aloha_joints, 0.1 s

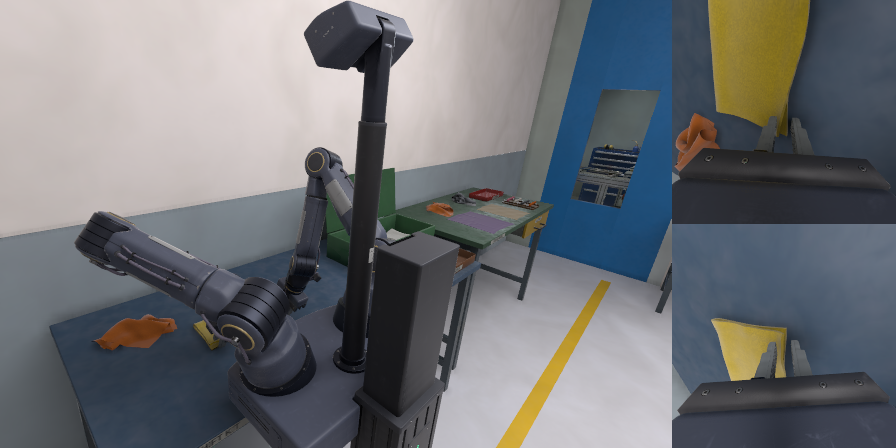R joints -12 53 -1 133 40 -31 57, 378 -112 827, 36 4 -93, -93 -2 -37, 20. L joints 23 62 35 131 -125 56 26, 387 119 827, 37 -2 -93, -93 -5 -37, 20. Torso joints 570. Base. Camera -453 524 1523, 65 -68 -33, -71 -71 6
[0.400, 1.084, 0.615, 2.291, -2.183, 0.982, 0.454, 0.18, -0.204, 0.927, -0.015, 2.314, 0.700, -0.540, 0.993, 0.18, 0.570, 0.000, 0.000, 0.000]

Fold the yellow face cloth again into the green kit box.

[0.397, 1.058, 0.624, 2.298, -2.091, 0.945, 0.398, 0.22, -0.242, 0.900, -0.050, 2.322, 0.765, -0.455, 0.945, 0.22, 0.569, 0.000, 0.000, 0.000]
